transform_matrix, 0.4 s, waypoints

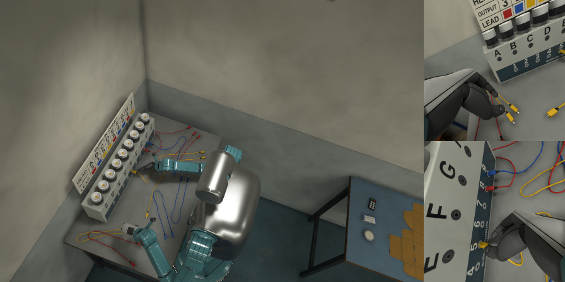R 542 -169 74, 79 48 -38, 4 -66 -75, 13, tips 15 27 124, 15 67 125, 6 42 70. L 416 186 136, 9 -31 -94, -99 -15 -5, 12, tips 15 -28 124, 15 -66 125, 6 -44 74. Base. Camera 76 561 1726, 6 -55 -83, -94 -31 14
right matrix: 0.606 0.039 0.794 0.542 -0.583 -0.658 0.477 -0.169 0.541 -0.752 -0.376 0.074; gripper: 0.013; thumb: 0.015 0.027 0.124; index: 0.015 0.067 0.125; middle: 0.006 0.042 0.070
left matrix: 0.124 -0.988 0.093 0.416 -0.938 -0.147 -0.314 0.186 0.324 -0.048 -0.945 0.136; gripper: 0.012; thumb: 0.015 -0.028 0.124; index: 0.015 -0.066 0.125; middle: 0.006 -0.044 0.074
base: 0.000 0.000 0.000

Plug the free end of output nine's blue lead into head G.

right matrix: 0.728 0.391 0.563 0.473 -0.156 -0.705 0.692 -0.196 0.667 -0.592 -0.452 0.109; gripper: 0.012; thumb: 0.015 0.026 0.124; middle: 0.006 0.043 0.073
left matrix: 0.124 -0.988 0.093 0.416 -0.938 -0.147 -0.313 0.186 0.323 -0.048 -0.945 0.135; index: 0.015 -0.066 0.126; middle: 0.006 -0.043 0.074
